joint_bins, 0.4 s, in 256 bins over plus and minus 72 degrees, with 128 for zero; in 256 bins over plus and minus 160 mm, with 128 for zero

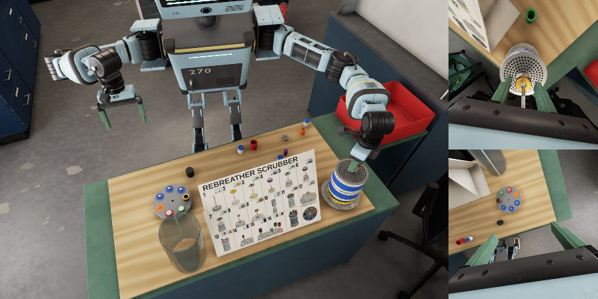R joints 132 65 -77 119 97 -100 46, 455 -309 375, 25 3 -97, 14 -99 0, 110. L joints 116 46 -81 53 85 -95 -130, 623 468 230, -1 -1 -100, -69 72 0, 46. Torso joints 397. Base. Camera 1186 -2 1084, -63 2 -78, 9 100 -5

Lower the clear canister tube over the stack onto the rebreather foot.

128 128 128 128 128 128 128 255 134 127 130 126 127 120 136 108 128 128 128 128
